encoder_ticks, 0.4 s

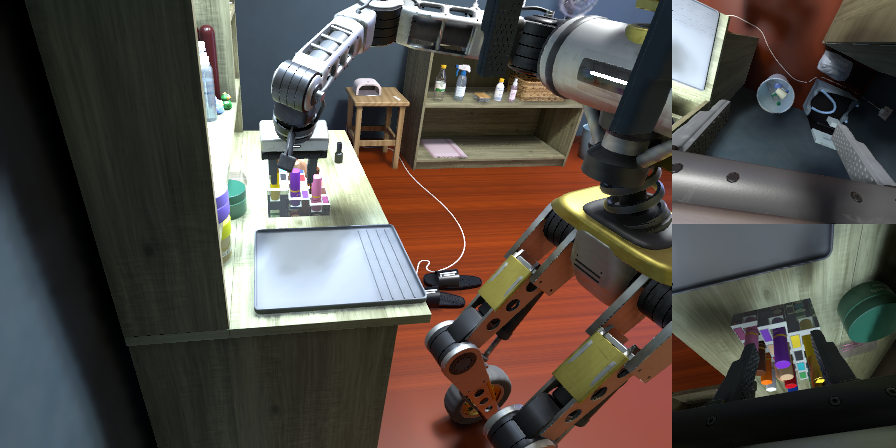R joints 97 33 -109 82 -96 97 -33, 499 -264 105, -7 -42 -91, 99 -16 0, 56. L joints 134 37 -106 72 -60 111 -144, 460 241 407, 0 0 -100, 0 100 0, 110. Torso joints 332. Base. Camera 680 458 469, -30 -79 -53, -94 33 5
3153,2425,809,2985,961,3151,1676,56,3571,2464,837,2871,1368,3305,412,110,332,0,0,2048

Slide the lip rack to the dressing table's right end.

3095,2409,792,2958,931,3100,1692,56,3571,2464,837,2871,1368,3305,412,110,332,0,0,2048
